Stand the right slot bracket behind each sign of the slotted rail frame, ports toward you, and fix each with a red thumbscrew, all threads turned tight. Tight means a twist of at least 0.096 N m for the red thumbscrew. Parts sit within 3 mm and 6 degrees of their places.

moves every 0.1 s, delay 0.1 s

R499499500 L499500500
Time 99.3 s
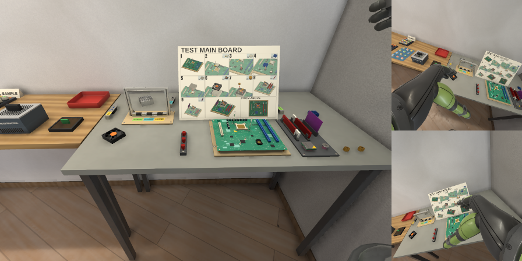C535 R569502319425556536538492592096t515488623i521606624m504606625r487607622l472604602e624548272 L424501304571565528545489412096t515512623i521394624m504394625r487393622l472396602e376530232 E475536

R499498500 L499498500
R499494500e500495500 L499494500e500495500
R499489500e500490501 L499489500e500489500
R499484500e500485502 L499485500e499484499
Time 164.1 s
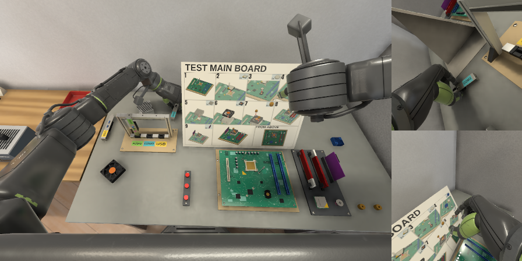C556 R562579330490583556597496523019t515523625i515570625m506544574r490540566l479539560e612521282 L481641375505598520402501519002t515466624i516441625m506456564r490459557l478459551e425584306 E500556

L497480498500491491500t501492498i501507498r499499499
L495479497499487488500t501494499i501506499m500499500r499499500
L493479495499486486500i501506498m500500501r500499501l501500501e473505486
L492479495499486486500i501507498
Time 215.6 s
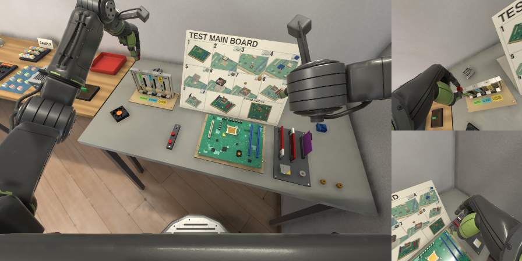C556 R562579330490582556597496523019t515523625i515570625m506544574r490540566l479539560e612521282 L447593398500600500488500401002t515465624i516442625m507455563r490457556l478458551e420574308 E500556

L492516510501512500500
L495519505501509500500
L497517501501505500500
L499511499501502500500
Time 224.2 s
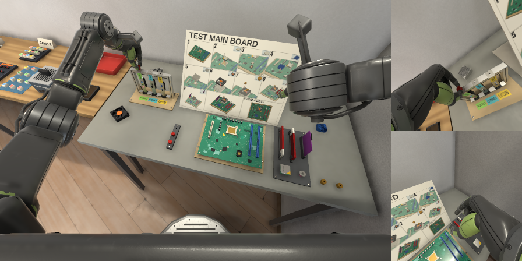C556 R562579330490582556597496523019t515523625i515570625m506544574r490540566l479539560e612521282 L445607401499600501474501403002t516465623i516441625m507455569r490458562l479459556e421579307 E500556

hold
Lt499485496i502514495
Li502514495
Lt501485496i502515495
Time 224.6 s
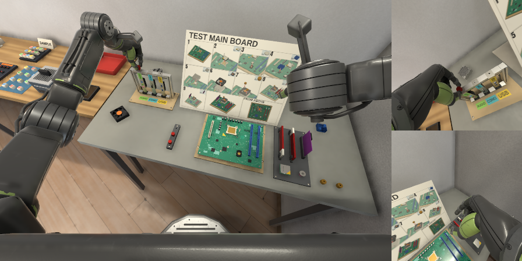C556 R562579330490582556597496523019t515523625i515570625m506544574r490540566l479539560e612521282 L445607401499600501474501403000t512464623i519442625m507455569r490458562l479459556e421579307 E500556

Lt502485496
hold
Lt496499500i502501500
Lt495501500i504498500
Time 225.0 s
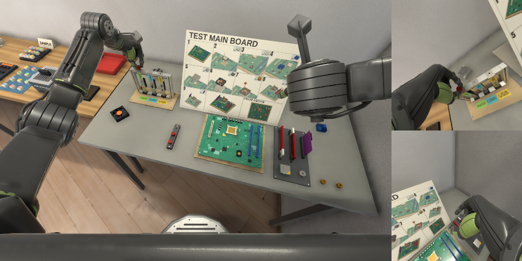C556 R562579330490582556597496523019t515523625i515570625m506544574r490540566l479539560e612521282 L445607401499600501474501403000t508462623i524445625m507455569r490458562l479459556e421579307 E500556

Lt496502500
Lt500504500i499495500
Lt507507500i494494500
Lt511506500i489494500
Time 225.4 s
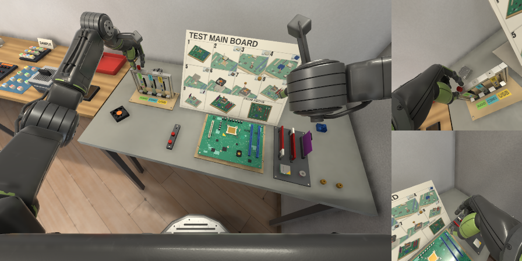C556 R562579330490583556597496523019t515523625i515570625m506544574r490540566l479539560e612521282 L445607401499600501474501403001t505464624i527441625m507455569r490458562l479459556e421578307 E500556

Lt511503500i490497500
Lt507497499i494503499
Lt503490498i499511498
Lt501485496i501515496
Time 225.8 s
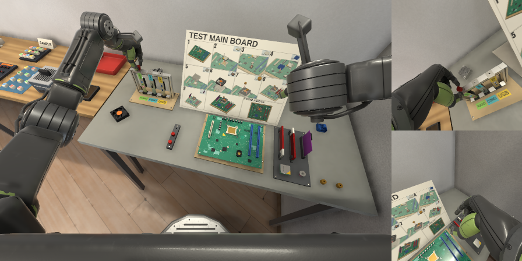C556 R562579330490582556597496523019t515523625i515570625m506544574r490540566l479539560e612521282 L445607401499600501474501403007t516468623i516438625m507455569r490458562l479459556e421579307 E500556

Lt498487496i502514496
hold
Lt498487496i503514496
hold
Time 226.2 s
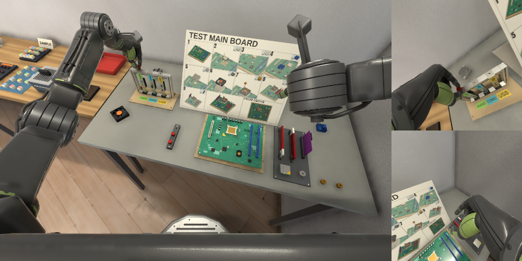C556 R562579330490582556597496523019t515523625i515570625m506544574r490540566l479539560e612521282 L445607401499600501474501403001t515465623i516441625m507455569r490458562l479459556e421579307 E500556

Lt498486496i504514495
Lt499485496
Li503514495
Lt501484496i501514495
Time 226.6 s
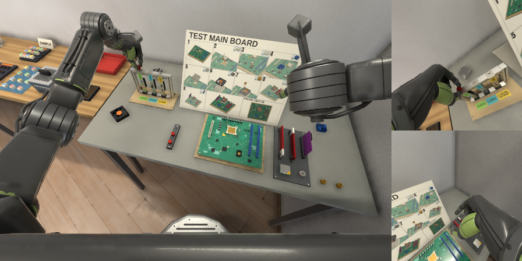C556 R562579330490582556597496523019t515523625i515570625m506544574r490540566l479539560e612521282 L445607401499600501474501403000t512464624i520442625m507455569r490458562l479459556e421579307 E500556

Li500514495
Lt496497500i502502500
Lt495500500i504499500
Lt495501500i505498500
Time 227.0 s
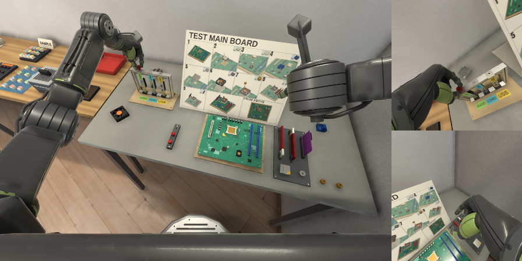C556 R562579330490582556597496523019t515523625i515570625m506544574r490540566l479539560e612521282 L445607401499600501474501403000t508462624i524444625m507455569r490458562l479459556e421579307 E500556

Lt498503500i501497500
Lt505506500i496494500
Lt510507500i490494500
Lt512505500i489496500
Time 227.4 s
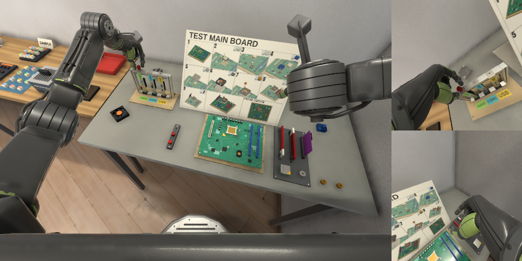C556 R562579330490583556597496523019t515523625i515570625m506544574r490540566l479539560e612521282 L445607401499600501474501403002t505465624i526441626m507455569r490458562l479459556e421578307 E500556

Lt508500499i492501499
Lt504492498i497508498
Lt502486497i501514497
Lt501485497i502515497
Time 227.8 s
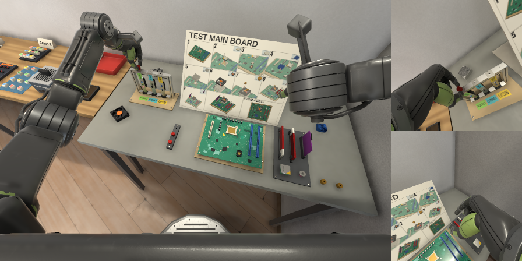C556 R562579330490582556597496523019t515523625i515570625m506544574r490540566l479539560e612521282 L445607401499600501474501403004t516467623i516439625m507455569r490458562l479459556e421579307 E500556

Lt498488496i503514496
Lt498487496
Li503514495
Lt498486496i503514495
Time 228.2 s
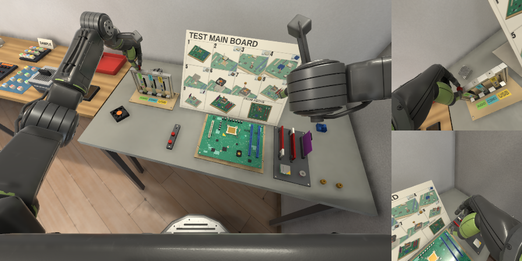C556 R562579330490582556597496523019t515523625i515570625m506544574r490540566l479539560e612521282 L445607401499600501474501403001t515465624i517441626m507455569r490458562l479459556e421578307 E500556

Lt499485496
Li502514495
Lt501484496i502515495
Li501515495
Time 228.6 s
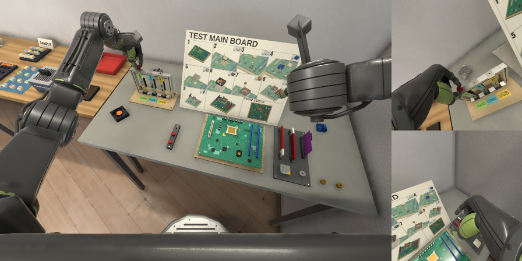C556 R562579330490582556597496523019t515523625i515570625m506544574r490540566l479539560e612521282 L445607401499600501474501403000t511464624i521442626m507455569r490458562l479459556e421578307 E500556

hold
Lt496499500i502500500
Lt495502500i504497500
Lt496503500i503496500
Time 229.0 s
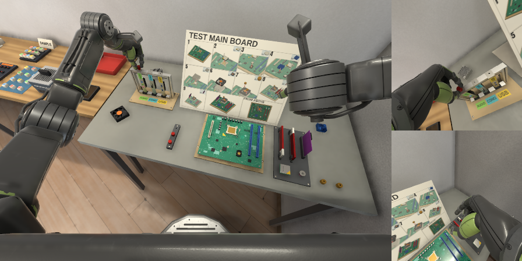C556 R562579330490582556597496523019t515523625i515570625m506544574r490540566l479539560e612521282 L445607401499600501474501403000t507462624i525445625m507455569r490458562l479459556e421579307 E500556

Lt501505500i498494500
Lt507506500i492494500
Lt512505500i489495500
Lt510502499i491499499
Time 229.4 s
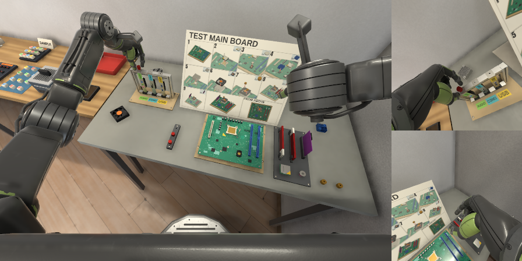C556 R562579330490583556597496523019t515523625i515570625m506544574r490540566l479539560e612521282 L445607401499600501474501403004t507466624i524439625m507455569r490458562l479459556e421578307 E500556

Lt506496499i495505499
Lt503489497i500512497
Lt501485497i502515497
Lt498487496i502514496
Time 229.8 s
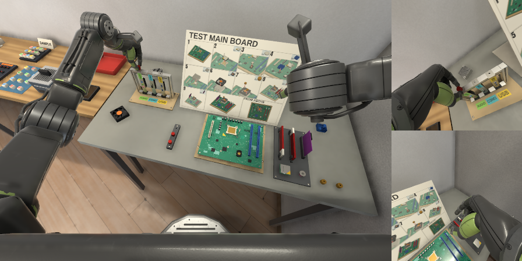C556 R562579330490582556597496523019t515523625i515570625m506544574r490540566l479539560e612521282 L445607401499600501474501403003t516466623i516440625m507455569r490458562l479459556e421579307 E500556

Li503514496
Lt498487496
Lt498486496
Li503514495
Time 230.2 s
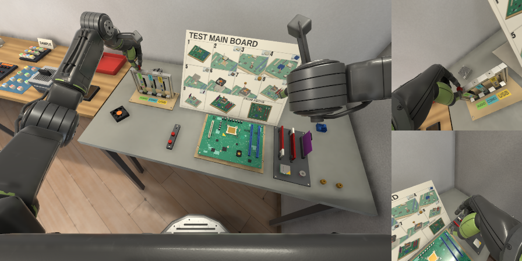C556 R562579330490582556597496523019t515523625i515570625m506544574r490540566l479539560e612521282 L445607401499600501474501403001t514465623i518441626m507455569r490458562l479459556e421579307 E500556

Lt499485496
Lt500484496i502515495
hold
Li499514495
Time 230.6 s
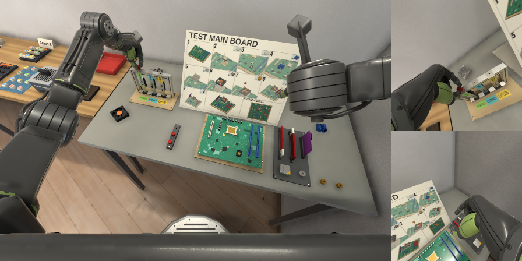C556 R562579330490582556597496523019t515523625i515570625m506544574r490540566l479539560e612521282 L445607401499600501474501403000t510463624i522443626m507455569r490458562l479459556e421579307 E500556

Lt498499500i503501500
L499500499t496501500i505499500
Lt496502500i505498500
Lt499504500i500496500
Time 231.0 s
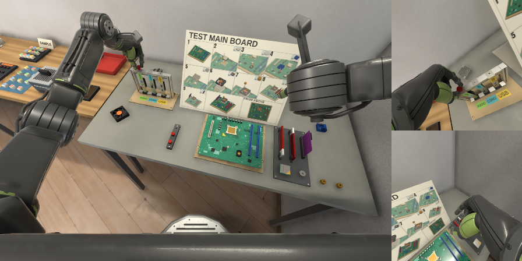C556 R562579330490582556597496523019t515523625i515570625m506544574r490540566l479539560e612521282 L444608401499600501474501403000t505462624i527444626m507455569r490458562l479459556e421579307 E500556

Lt505506500i494494500
Lt511506500i490494500
Lt512504500i490496500
Lt508499499i494502499
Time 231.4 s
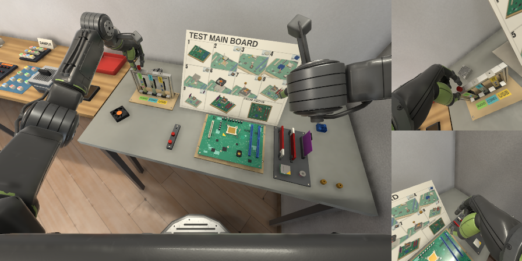C556 R562579330490583556597496523019t515523625i515570625m506544574r490540566l479539560e612521282 L445608401499600501474501403006t509467624i522438626m507455569r490458562l479459556e421579307 E500556

Lt503491498i498509498
Lt501485496i501515496
Lt498486496i502515496
hold
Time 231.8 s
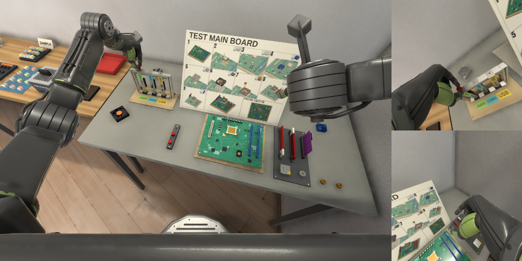C556 R562579330490582556597496523019t515523625i515570625m506544574r490540566l479539560e612521282 L445608401499600501474501403002t517465623i516440625m507455569r490458562l479459556e421579307 E500556

Lt498487496
Li503514495
Lt498486496
Lt498485496i503515495
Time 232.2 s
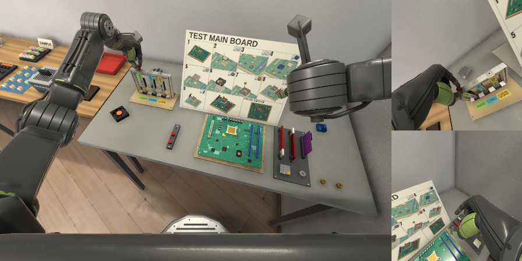C556 R562579330490582556597496523019t515523625i515570625m506544574r490540566l479539560e612521282 L445607401499600501474501403001t514465623i518441626m507455569r490458562l479459556e421579307 E500556

Lt499484496i503515495
hold
Li501515495
Lt497498500i502502500
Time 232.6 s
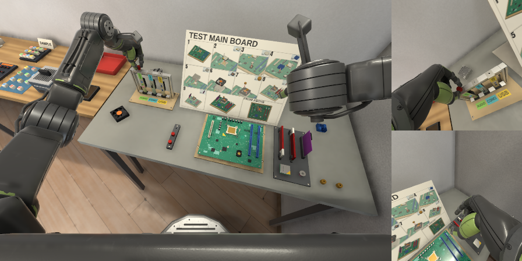C556 R562579330490582556597496523019t515523625i515570625m506544574r490540566l479539560e612521282 L445607401499600501474501403000t509462624i523444625m507455569r490458562l479459556e421579307 E500556

Lt496500500i504500500
Lt495501500i504498500
Lt498503500i502497500
Lt503506500i497495500
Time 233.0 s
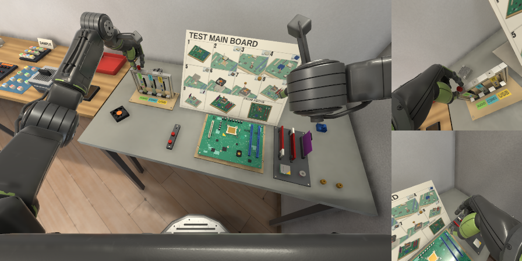C556 R562579330490583556597496523019t515523625i515570625m506544574r490540566l479539560e612521282 L444608401499600501474501403000t504463624i528443626m507455569r490458562l479459556e421579307 E500556

Lt509507500i491494500
Lt512505500i489495500
Lt509501499i491499499
Lt505494498i496506498
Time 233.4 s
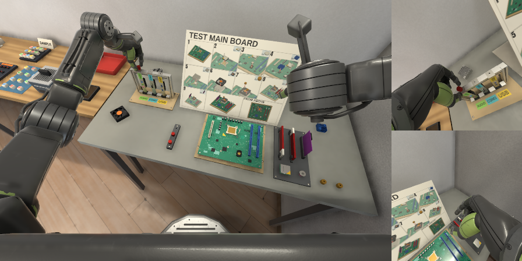C556 R562579330490582556597496523019t515523625i515570625m506544574r490540566l479539560e612521282 L445608401499600501474501403008t515469623i517437626m507455569r490458562l479459556e421579307 E500556

Lt502487497i500513497
Lt501485497i502515497
Lt498487497i503514496
hold
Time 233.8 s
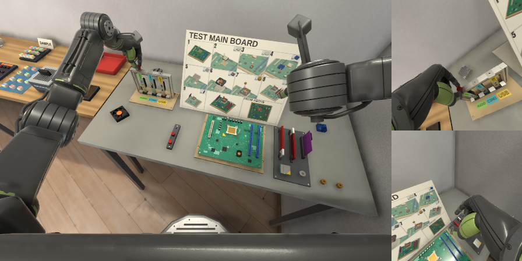C556 R562579330490582556597496523019t515523625i515570625m506544574r490540566l479539560e612521282 L445607401499600501474501403002t516465623i516441626m507455569r490458562l479459556e421579307 E500556

Lt498487496i503514495
Lt499486496i503514495
Li503514495
Lt500485496i502515495
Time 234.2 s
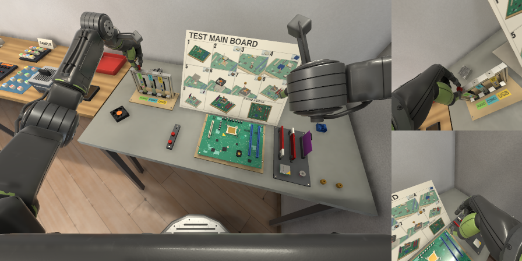C556 R562579330490582556597496523019t515523625i515570625m506544574r490540566l479539560e612521282 L445607401499600501474501403000t512464624i519442626m507455569r490458562l479459556e421579307 E500556

Lt501485496
hold
Li499514495
Lt497499500i504502500
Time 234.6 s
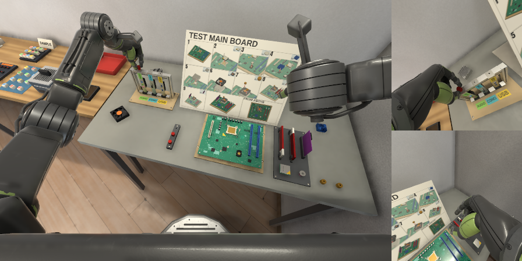C556 R562579330490582556597496523019t515523625i515570625m506544574r490540566l479539560e612521282 L445607401499600501474501403000t509462624i522443626m507455569r490458562l479459556e421579307 E500556

Lt495501500i506499500
hold
Lt500504500i499496500
Lt506506500i493494500
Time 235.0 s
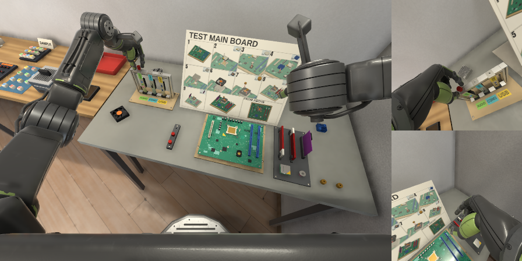C556 R562579330490583556597496523019t515523625i515570625m506544574r490540566l479539560e612521282 L445608401499600501474501403000t504463624i528442626m507455569r490458562l479459556e421579307 E500556

Lt511506500i489494500
Lt511503500i490497500
Lt507498499i495503499
Lt503490497i499511497
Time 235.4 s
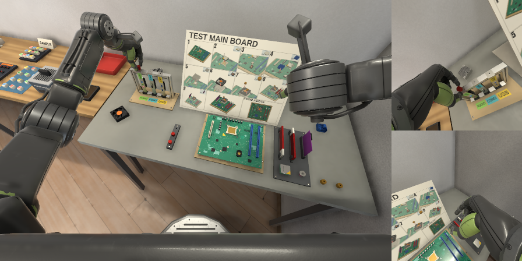C556 R562579330490582556597496523019t515523625i515570625m506544574r490540566l479539560e612521282 L445608401499600501474501403006t516468623i516438626m507455569r490458562l479459556e421579307 E500556

Lt501485496i502515496
Lt498487497i502515496
hold
Lt498487496i503514495
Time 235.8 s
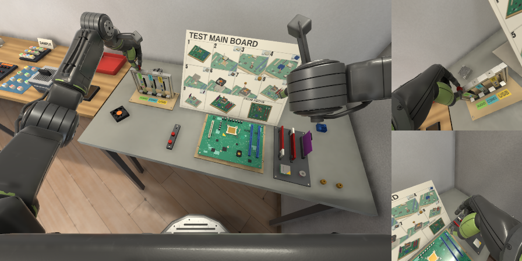C556 R562579330490582556597496523019t515523625i515570625m506544574r490540566l479539560e612521282 L445607401499600501474501403002t516465623i516441626m507455569r490458562l479459556e421579307 E500556

Lt499486496
Lt499486496i504514495
Lt500485496i503514495
Lt501485496i502514495
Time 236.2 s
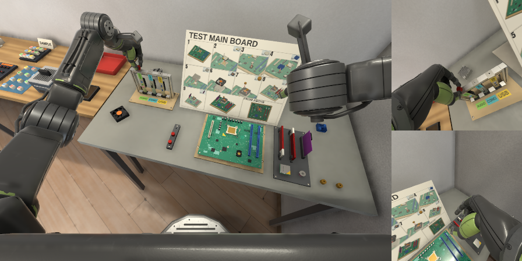C556 R562579330490582556597496523019t515523625i515570625m506544574r490540566l479539560e612521282 L445607401499600501474501403000t512464624i520442626m507455569r490458562l479459556e421579307 E500556

Lt502485496i500515495
hold
Lt497498500i502502500
Lt495501500i504500500
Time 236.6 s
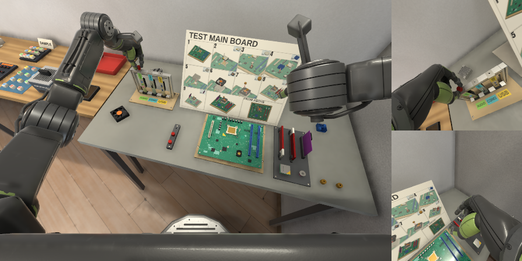C556 R562579330490582556597496523019t515523625i515570625m506544574r490540566l479539560e612521282 L445607401499600501474501403000t508462624i524444626m507455569r490458562l479459556e421579307 E500556

Lt495501500i505499500
Lt498503500i501497500
Lt505506500i496494500
Lt510507500i490494500
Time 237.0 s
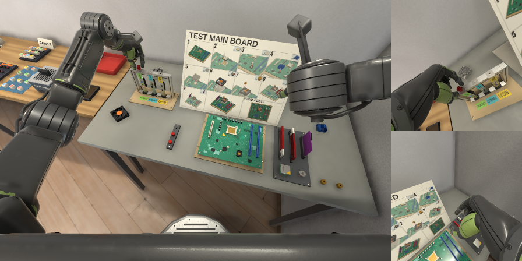C556 R562579330490583556597496523019t515523625i515570625m506544574r490540566l479539560e612521282 L445608401499600501474501403000t504464624i527442626m507455569r490458562l479459556e421579307 E500556

Lt512505500i489495500
Lt508500499i492500499
Lt504492498i497508498
Lt502486497i501514497
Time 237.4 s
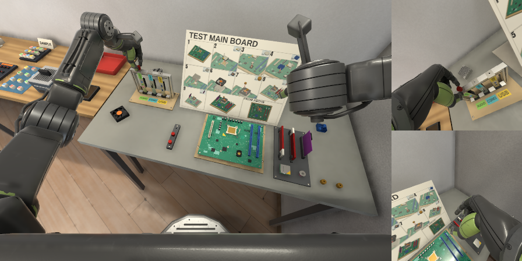C556 R562579330490582556597496523019t515523625i515570625m506544574r490540566l479539560e612521282 L445608401499600501474501403007t516468623i516438625m507455569r490458562l479459556e421579307 E500556

Lt501486496i502515496
Lt498487497
Li503514495
Lt498487496
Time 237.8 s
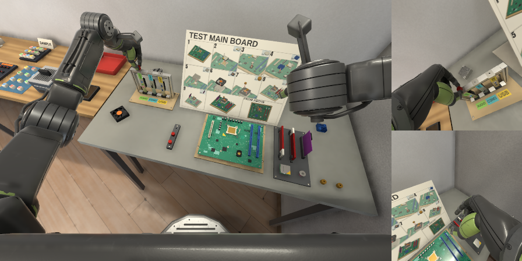C556 R562579330490582556597496523019t515523625i515570625m506544574r490540566l479539560e612521282 L445607401499600501474501403002t515465624i516441625m507455569r490458562l479459556e421579307 E500556

Lt498486496i504514495
Lt499485496i503515495
Li503515495
Lt501485496
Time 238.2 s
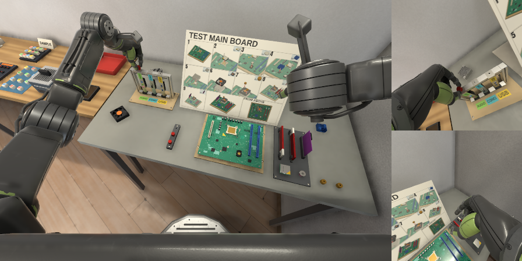C556 R562579330490582556597496523019t515523625i515570625m506544574r490540566l479539560e612521282 L445607401499600501474501403000t511463624i521442626m507455569r490458562l479459556e421579307 E500556

Li501515495
Lt504485496
Lt496500500i503501500
Lt495502500i504498500
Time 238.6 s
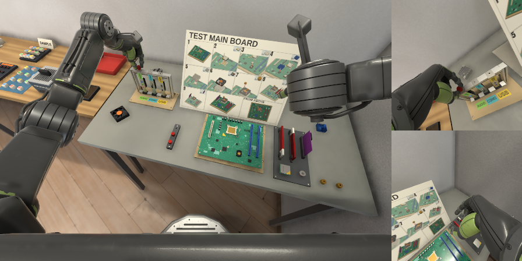C556 R562579330490582556597496523019t515523625i515570625m506544574r490540566l479539560e612521282 L445607401499600501474501403000t507461623i525445625m507455569r490458562l479459556e421579307 E500556

Lt496503500i502496500
Lt502505500i498494500
Lt508507500i492493500
Lt512506500i489495500
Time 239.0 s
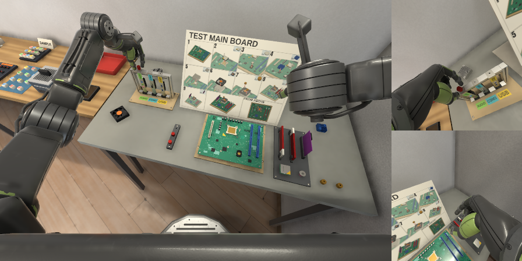C556 R562579330490583556597496523019t515523625i515570625m506544574r490540566l479539560e612521282 L445608401499600501474501403004t507466624i524439625m507455569r490458562l479459556e421579307 E500556

Lt510502500i491499500
Lt506496499i496505499
Lt503488497i500512497
Lt501485496i502515496
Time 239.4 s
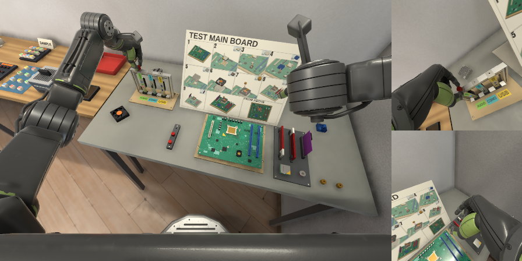C556 R562579330490582556597496523019t515523625i515570625m506544574r490540566l479539560e612521282 L445608401499600501474501403004t516467623i516439625m507455569r490458562l479459556e421579307 E500556

Lt498487497i502514496
hold
Lt498487496i503514495
hold
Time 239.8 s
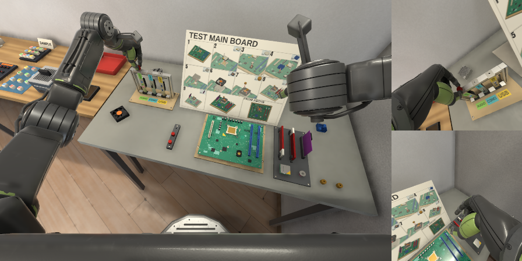C556 R562579330490582556597496523019t515523625i515570625m506544574r490540566l479539560e612521282 L445607401499600501474501403001t515464624i516441625m507455569r490458562l479459556e421579307 E500556

Lt498486496i503515495
Lt499485496i502515495
Li502515495
Lt501484496
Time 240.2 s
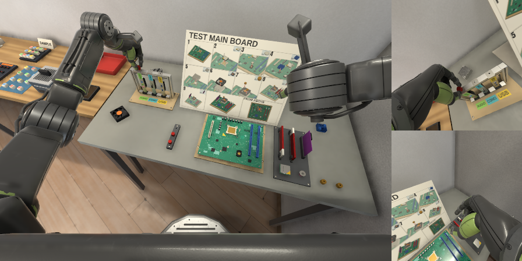C556 R562579330490582556597496523019t515523625i515570625m506544574r490540566l479539560e612521282 L445607401499600501474501403000t511464624i521442626m507455569r490458562l479459556e421579307 E500556

Li499515495
Lt496498500i502501500
Lt495501500i504499500
Li504498500
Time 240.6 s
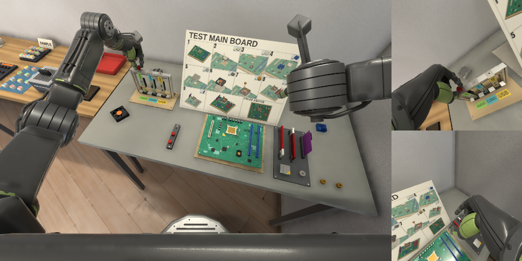C556 R562579330490582556597496523019t515523625i515570625m506544574r490540566l479539560e612521282 L445607401499600501474501403000t505462624i526444626m507455569r490458562l479459556e421579307 E500556

Lt500504500i501496500
Lt506506500i495494500
Lt511507500i490494500
Lt511505500i489496500
